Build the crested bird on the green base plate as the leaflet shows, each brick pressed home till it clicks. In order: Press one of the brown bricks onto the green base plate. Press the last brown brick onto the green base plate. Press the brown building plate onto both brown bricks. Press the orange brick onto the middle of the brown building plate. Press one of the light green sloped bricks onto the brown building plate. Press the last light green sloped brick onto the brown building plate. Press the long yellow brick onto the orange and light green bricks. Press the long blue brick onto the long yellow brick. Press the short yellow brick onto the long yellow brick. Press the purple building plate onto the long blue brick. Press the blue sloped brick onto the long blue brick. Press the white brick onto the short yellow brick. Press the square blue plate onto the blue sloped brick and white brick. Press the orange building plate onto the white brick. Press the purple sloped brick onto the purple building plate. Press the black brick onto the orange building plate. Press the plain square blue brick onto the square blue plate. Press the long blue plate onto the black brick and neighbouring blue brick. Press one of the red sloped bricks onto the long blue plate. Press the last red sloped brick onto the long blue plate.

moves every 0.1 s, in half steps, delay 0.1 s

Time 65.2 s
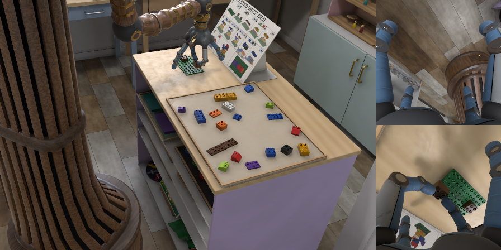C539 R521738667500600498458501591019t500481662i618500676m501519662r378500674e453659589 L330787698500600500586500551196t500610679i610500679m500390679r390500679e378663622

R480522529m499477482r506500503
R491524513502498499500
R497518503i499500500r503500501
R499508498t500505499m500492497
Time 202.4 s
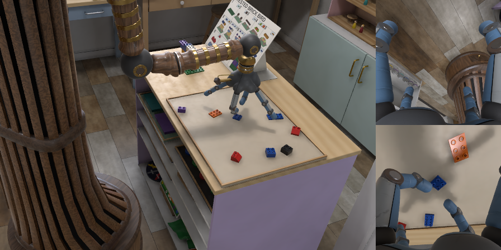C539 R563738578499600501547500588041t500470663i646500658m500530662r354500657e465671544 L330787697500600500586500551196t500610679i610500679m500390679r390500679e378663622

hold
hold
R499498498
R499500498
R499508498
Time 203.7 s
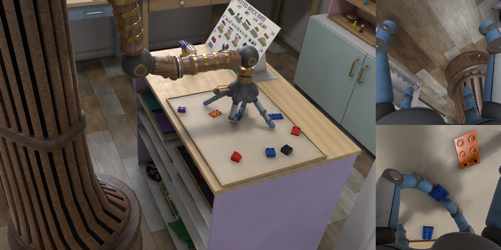C539 R563750578500600500546500589039t500470662i646500658m500529662r354500658e465671544 L330787697500600500586500551196t500610679i610500679m500390679r390500679e378663622

R497500499t500500501i501500499m500500501r499500499
Rm500501501r496500496
Rr497500498
Rr497500498
Rr499500498
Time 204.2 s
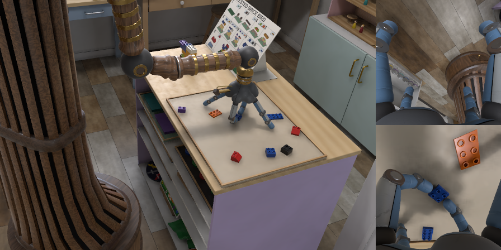C539 R563750578500600500546500589038t500471663i646500657m500529663r355500659e465671544 L330787697500600500586500551196t500610679i610500679m500390679r390500679e378663622

R497498499
Rr500500499
Rr497500497
Rr497500497
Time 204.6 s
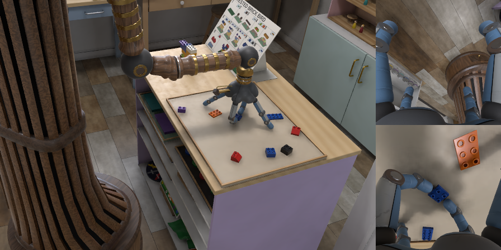C539 R563750578500600500546500589038t500471663i646500657m500529663r359500662e465671544 L330787697500600500586500551196t500610679i610500679m500390679r390500679e378663622

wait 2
Rt500505500m500495500r494500495
Rm500490500
Rt500505500m500495500
Rt500505500m500495500
Rt500503498i499500501m500496497r500500499
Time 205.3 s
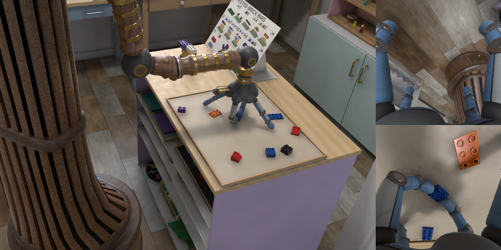C539 R563750578500600500546500589027t500475663i646500657m500523663r355500658e465671544 L330787697500600500586500551196t500610679i610500679m500390679r390500679e378663622

R498498501t500507494i494500505m500487491r503500503
R498494501t500504496i493500506m500491494r505500504
R496488502t500503498i493500506m500494497
R494482505i494500505m500494497
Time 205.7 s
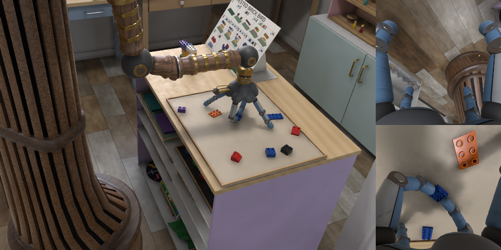C539 R563749578500600500546500589025t500477662i642500661m500522662r358500661e465671544 L330787697500600500586500551196t500610679i610500679m500390679r390500679e378663622

R491476513t500504497m500493496r504500503
R479470527500502500500t500505497i496500502m500492496r505500504
R469466543500504500500
R459466559500508500500t500506496i498500501m500491494r504500503
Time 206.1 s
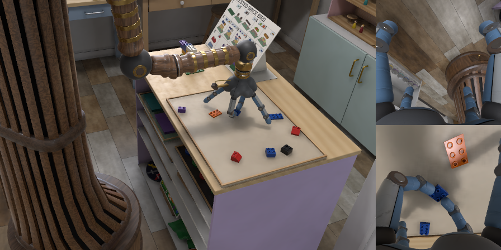C539 R560744583500600500547500588025t500477663i635500666m500521663r363500665e463671542 L330787697500600500586500551196t500610679i610500679m500390679r390500679e378663622

R447464572500510500500t500507496i498500501m500490493
R441464587500514500500i498500502m500489493r503500502
R434464596501516502500t500508495i497500502m500488492
R432466601501518502500i497500502m500487491r503500502
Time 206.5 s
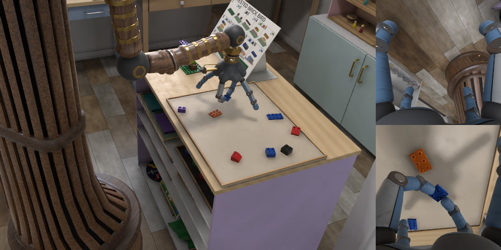C539 R550737598501600500554500584024t500477663i633500667m500521663r366500667e462672542 L330787697500600500586500551196t500610679i610500679m500390679r390500679e378663622

R432466601501520502500t500509494i497500502m500486491r503500502
R430466602501522502500
R432466601501524502500t500510493i498500502m500485490r503500502
R434466601501522502500t500511493i497500502m500484489e490492564
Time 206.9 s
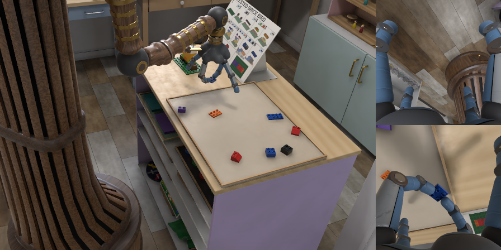C539 R535730621501600500567500575024t500477663i630500669m500521663r369500669e461671548 L330787697500600500586500551196t500610679i610500679m500390679r390500679e378663622

R437468603501522502500t500511492i497500502m500483488r503500502
R433466614501524502500
R444464614500522500500t500512491i497500502m500482487r503500501
R457466612500520500500t500513491i496500502m500481486r502500501
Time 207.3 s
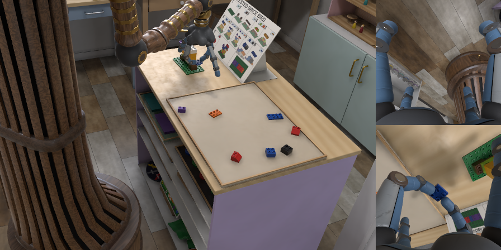C539 R520722645500600500579500561024t500477663i627500671m500521663r372500671e459669563 L330787697500600500586500551196t500610679i610500679m500390679r390500679e378663622

R468466612502518499500i496500502m500480485r503500502
R481472603502514499500t500514490i497500502m500479485r505500502
R490482595502512499500i497500502m500479484
R497496576502508499500t500515489i496500502m500478484r504500502
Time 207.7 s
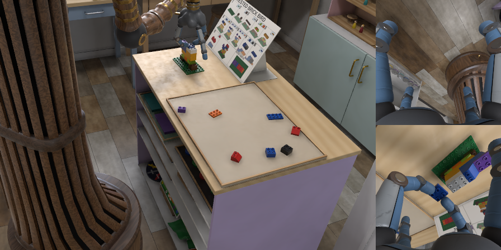C539 R513716669500600499587500550024t500477663i623500674m500521663r376500673e457662583 L330787698500600500586500551196t500610679i610500679m500390679r390500679e378663622

R499510555503506501500i497500501m500478483r504500502
R499520531i497500501r504500502
R500524513i497500501m500478484r504500502
R501520502
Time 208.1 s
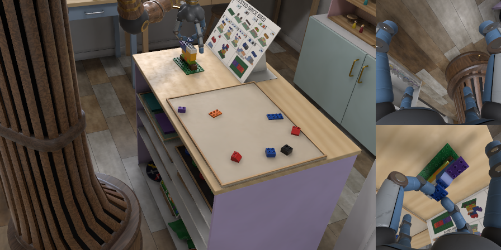C539 R512718683499600499589501545024t500477663i619500676m500521663r382500676e458655595 L330787698500600500586500551196t500610679i610500679m500390679r390500679e378663621

R501510497502500499500
Rt500514489i498500501m500479484
Rt500513490r501500500
Rm500480485
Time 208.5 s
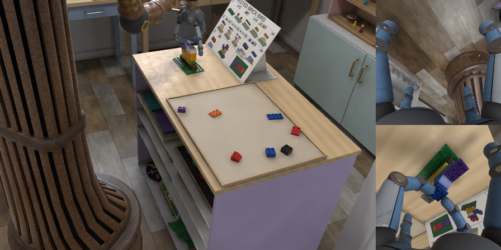C539 R512721684500600500589500545024t500477663i616500677m500521664r384500677e458655595 L330787697500600500586500551196t500610679i610500679m500390679r390500679e378663621

hold
hold
hold
R502500495
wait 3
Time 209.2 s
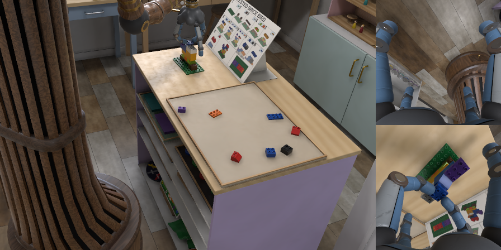C539 R512721684500600500589500545024t500477663i615500677m500521664r385500677e458656594 L330787698500600500586500551196t500610679i610500679m500390679r390500679e378663622

R501502497
R502504499
R500504500
R499504498
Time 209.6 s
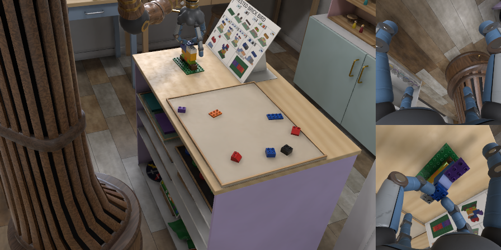C539 R513722684500600500589500545024t500477663i615500677m500521664r385500677e458655594 L330787698500600500586500551196t500610679i610500679m500390679r390500679e378663622

R501506497
R501508497
R501508497
R499510498
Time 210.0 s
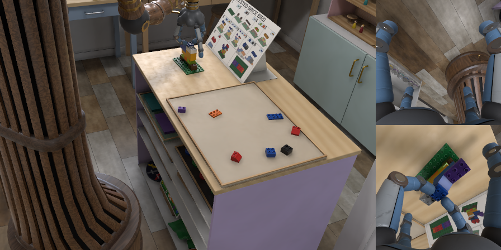C539 R513723684500600500589500545024t500477663i615500677m500521663r385500677e459655594 L330787697500600500586500551196t500610679i610500679m500390679r390500679e378663622

R499514498
R501516497t500514490m500478484
R501514497
R500512496t500515489m501477483
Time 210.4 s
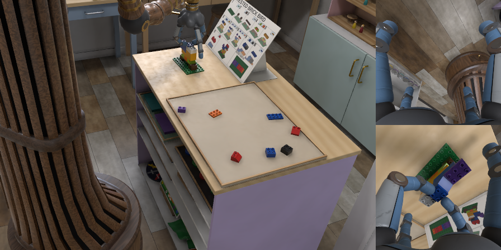C539 R513724684500600500589500545024t500477663i615500677m500521663r385500677e459655595 L330787697500600500586500551196t500610679i610500679m500390679r390500679e378663622

Rt500516489m501476482
Rm501476481
Rt500516488
hold
Rt500512492m501481487
R500506496t500504497m500493496
R500500496t500499500m500500501
R500496496t500498500m500501500
R498494496t500498500m500503500
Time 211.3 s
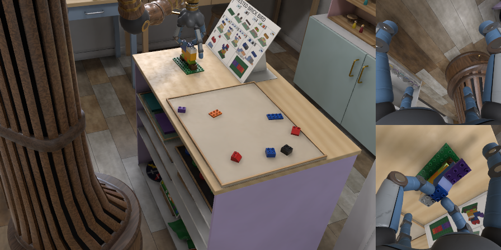C539 R513724684500600500589500545025t500477663i615500677m500521663r385500677e459655595 L330787698500600500586500551196t500610679i610500679m500390679r390500679e378663622

R498494496t500497500m500504500
Rt500493500i514500493m500508500r487500493
Rt500495500i520500489m500507500r483500491
Ri520500488r478500487
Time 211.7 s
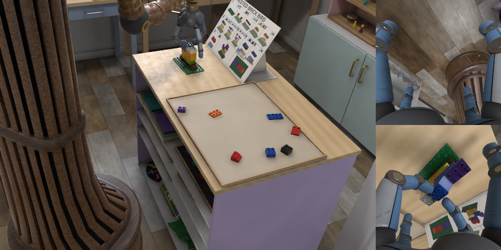C539 R513724684500600500589500545033t500473663i618500676m500525663r382500676e459656594 L330787698500600500586500551196t500610679i610500679m500390679r390500679e378663621

R501498497t500499500i516500489r483500488
R501488497i512500491r488500491
R500476496i508500493r492500494
R502462490500502500500
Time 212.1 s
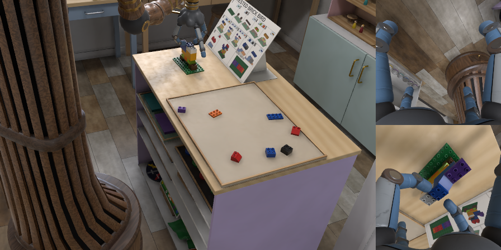C539 R513723684500600500589500545041t500469663i642500661m500530663r359500661e459656594 L330787698500600500586500551196t500610679i610500679m500390679r390500679e378663622

R505452478500504500500i503500497r498500498
R512456455500512500500i505500496
R522466428500520500500r499500499
R529484405500530500500i503500497r495500496
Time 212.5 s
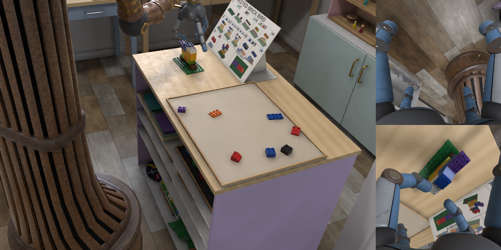C539 R514714679500600500591500541041t500469663i643500660m500530663r357500660e458657591 L330787698500600500586500551196t500610679i610500679m500390679r390500679e378663622

R533500390498538501500r495500496
R534514383498542501500r498500498
R533524386498546501500
R533528386498550501500
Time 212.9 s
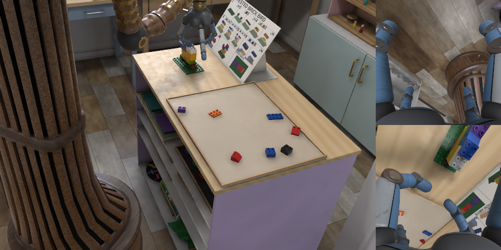C539 R521712656501600501599499515041t500469663i646500657m500530663r354500658e458665576 L330787697500600500586500551196t500610679i610500679m500390679r390500679e378663622

R534526388498552501500r498500498
R534526388500552500500r497500497
R534526388500552500500
R532526387499550503500
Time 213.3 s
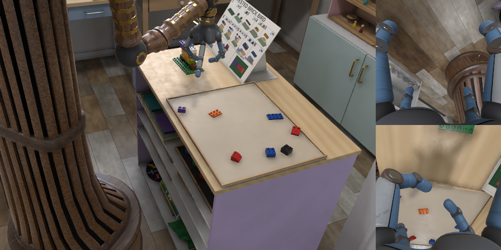C539 R528718632501600500597499476041t500469663i646500657m500530663r356500660e459670556 L330787697500600500586500551196t500610679i610500679m500390679r390500679e378663622

R532528388499548503500
R532530388500546500500r496500496
R531530394500542500500
R528532402500534500500e507498429
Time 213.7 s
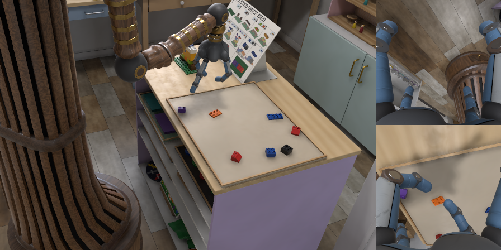C539 R536725607500600500581500441041t500469663i646500657m500530663r357500660e461672537 L330787697500600500586500551196t500610679i610500679m500390679r390500679e378663622

R524532418500526500500
R517534437500520500500
R513534452500514500500
R506530471500508500500
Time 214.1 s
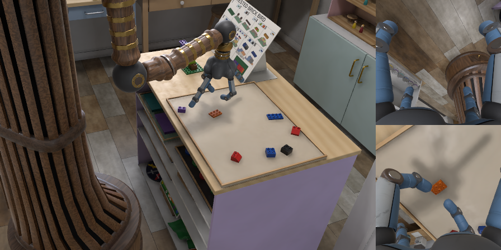C539 R542732589500600500566500425041t500469663i646500657m500530663r357500660e461671523 L330787697500600500586500551196t500610679i610500679m500390679r390500679e378663622

R501522484
R499516494499500498500
R498510496
hold
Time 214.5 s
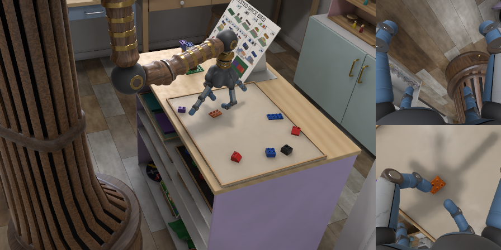C539 R543738585500600500563500422041t500469663i646500657m500530663r357500660e461671520 L330787697500600500586500551196t500610679i610500679m500390679r390500679e378663622

hold
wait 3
R498498501
hold
R498500501
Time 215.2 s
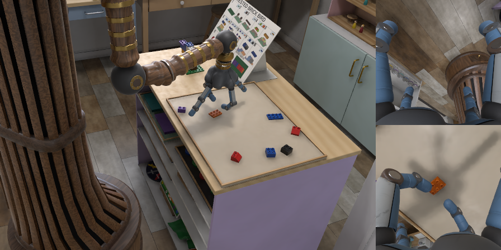C539 R543739585500600500563500422041t500469663i646500657m500530663r357500660e461671520 L330787697500600500586500551196t500610679i610500679m500390679r390500679e378663622

hold
R497498499
R497500499
R499508498
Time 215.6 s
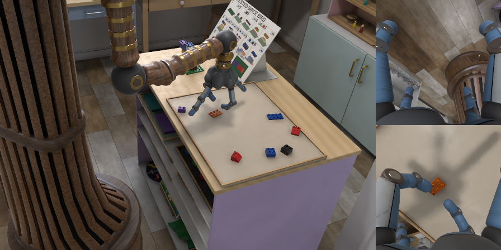C539 R543739585500600500563500422041t500469663i646500657m500530663r357500660e461671520 L330787697500600500586500551196t500610679i610500679m500390679r390500679e378663622

R501518497
R501530497
R499538498
R499536498
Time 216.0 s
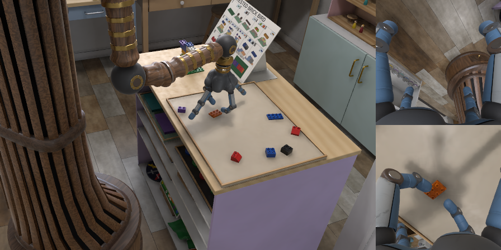C539 R543745585500600500563500422041t500469663i646500657m500530663r357500660e461671521 L330787697500600500586500551196t500610679i610500679m500390679r390500679e378663622

R499526498t500501500m500499500r497500498
R498516496t500503499i498500502m500496498r498500498
R499508498t500502500i500500501m500499500r498500498
hold
